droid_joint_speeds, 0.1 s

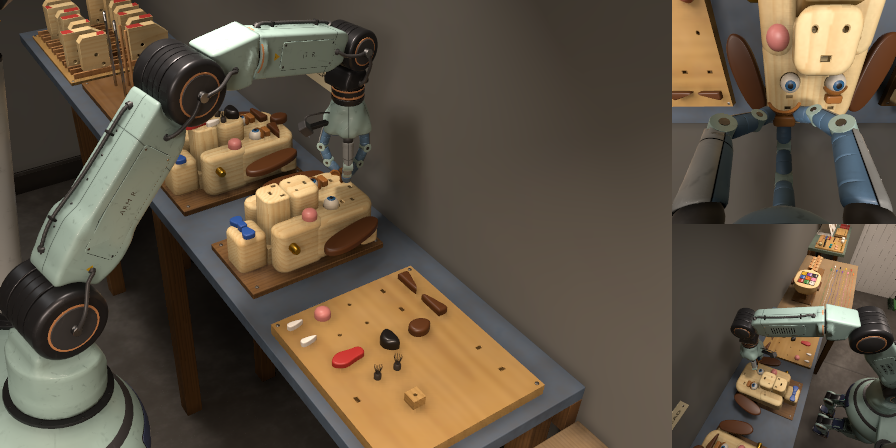R joints -20 28 68 -3 77 -48, 537 187 165, 0 -1 -100, 38 93 -1, 17, tips 0 -20 146, 17 10 146, -9 5 146. Torso joints 275. Base. Camera -16 -933 957, 35 73 -59, 91 -42 2

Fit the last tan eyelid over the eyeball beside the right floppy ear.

[-0.02, 0.04, 0.10, -0.01, -0.14, 0.03, 0.98, 0.000, 0.000, 0.000, 0.000, 0.000, 0.000, 0.000, 0.000, 0.000, 0.000, 0.000, 0.000, 0.00]
